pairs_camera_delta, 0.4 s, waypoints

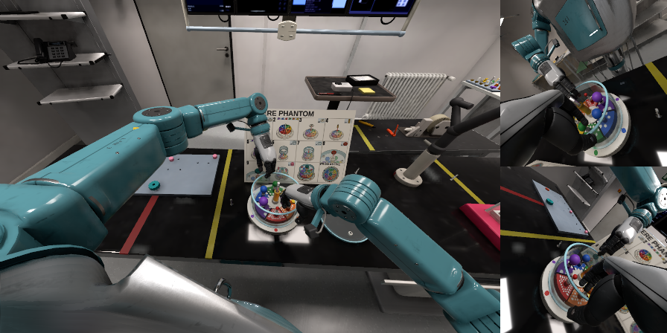R 126 138 503, -1 72 70, -46 -62 63, 42, tips 15 18 125, 20 76 125, 4 75 126. L 48 19 592, -1 71 70, -49 -61 62, 10, tips 16 -30 124, 15 -66 125, 7 -43 71. Base. Head 23 45. Camera 561, 0 -71 -71

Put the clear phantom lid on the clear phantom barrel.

R: position x=+11 y=-18 z=-15 rotation rx=+0.0 ry=-1.1 rz=-1.1 grip=+4 thumb thumb_x=+0 thumb_y=-2 thumb_z=+0 index index_x=+0 index_y=+2 index_z=+0 middle middle_x=+0 middle_y=+2 middle_z=+0 | L: position x=-42 y=-11 z=-18 rotation rx=+0.2 ry=-17.7 rz=-18.2 grip=-1 thumb thumb_x=+0 thumb_y=-1 thumb_z=+0 index index_x=+0 index_y=+2 index_z=+0 middle middle_x=+0 middle_y=+0 middle_z=+3 | head pan=+0.1 tilt=+0.0
